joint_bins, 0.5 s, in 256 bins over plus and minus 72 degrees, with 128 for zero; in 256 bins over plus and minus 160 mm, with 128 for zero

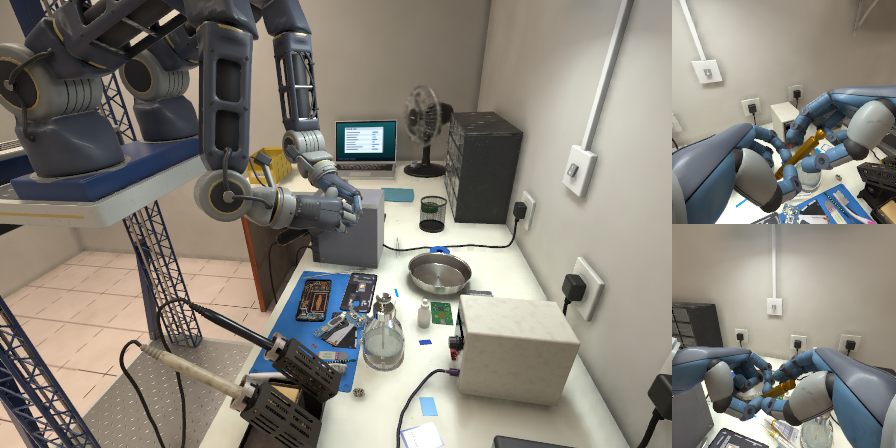R joints -4 62 -24 121 -48 -79 73, 692 -108 255, 16 75 -65, 99 -12 11, 23, tips 12 21 104, 20 57 105, 5 57 105, -9 33 55. L joints -2 60 11 116 -31 -46 52, 695 -90 230, 0 -71 -71, -100 0 0, 1, tips 14 -28 90, 18 -44 92, 5 -38 53, -9 -36 47. Torso joints 723. Camera 813 -630 516, -21 87 -45, 98 20 -6

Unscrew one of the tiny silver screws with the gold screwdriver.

127 124 124 125 116 135 135 72 128 128 128 128 128 128 128 128 128 128 128 128 128 128 128 128 128 128 128 0 128 128 128 128 128 128 128 128 128 128 128 128 128
